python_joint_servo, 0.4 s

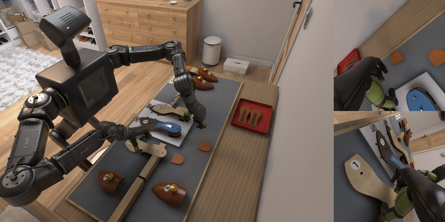R joints 86 52 -96 133 60 -44 -8, 391 -65 58, 46 1 -89, -1 100 0, 37, tips 15 11 114, 15 83 115, 7 43 74, -10 41 66, -21 39 59. L joints 95 32 -92 91 74 -79 61, 542 111 92, -24 1 -97, -97 1 24, 27, tips 16 -18 106, 16 -76 108, 6 -44 74, -9 -40 66, -22 -39 59. Torso joints 325. Base. Camera 757 -474 775, -37 62 -69, 88 47 -5
right.servo_j([1.498, 0.902, -1.671, 2.315, 1.042, -0.776, -0.147])
right.gripper.move(0.037)
right.move_thumb(0.015, 0.011, 0.114)
right.move_index(0.015, 0.083, 0.115)
right.move_middle(0.007, 0.043, 0.074)
right.move_ring(-0.010, 0.041, 0.066)
right.move_little(-0.021, 0.039, 0.059)
left.servo_j([1.654, 0.551, -1.611, 1.593, 1.285, -1.374, 1.067])
left.gripper.move(0.027)
left.move_thumb(0.016, -0.018, 0.106)
left.move_index(0.016, -0.076, 0.108)
left.move_middle(0.006, -0.044, 0.074)
left.move_ring(-0.009, -0.040, 0.066)
left.move_little(-0.022, -0.039, 0.059)
torso.move(0.325)
base.move(0.000, 0.000, 0.000)

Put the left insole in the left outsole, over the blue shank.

right.servo_j([1.475, 0.900, -1.679, 2.307, 1.011, -0.769, -0.144])
right.gripper.move(0.038)
right.move_thumb(0.015, 0.011, 0.113)
left.servo_j([1.654, 0.552, -1.611, 1.594, 1.285, -1.373, 1.066])
left.gripper.move(0.026)
